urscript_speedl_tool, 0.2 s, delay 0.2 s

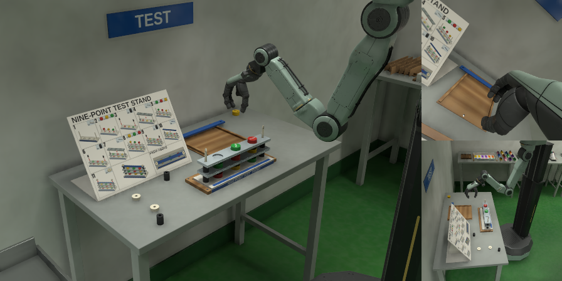R 106 673 1742, 0 100 -1, -66 1 75, 47, tips 19 23 148, 31 90 150, 8 89 150, -13 48 79. Base. Camera 863, 0 43 90, 100 0 0

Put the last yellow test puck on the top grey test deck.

speedl(in_tool([-0.137, 0.183, -0.012, 0.01, 0.00, 0.53]), a=5)
rq_move(151)
set_thumb([0.000, 0.000, 0.000])
set_index([0.000, 0.000, 0.000])
set_middle([0.000, 0.000, 0.000])
set_ring([0.000, 0.000, 0.000])
set_base([0.000, 0.000, 0.00])
